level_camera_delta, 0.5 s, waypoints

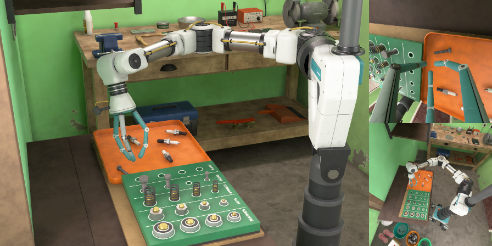R -163 747 1388, 21 94 -27, 11 26 96, 23, tips 0 -18 199, 16 9 199, -16 9 199. Base. Camera 825, 0 41 91, 100 1 0

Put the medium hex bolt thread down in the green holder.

R448522519535530521500t500500500i500500500m500500500 B500500500
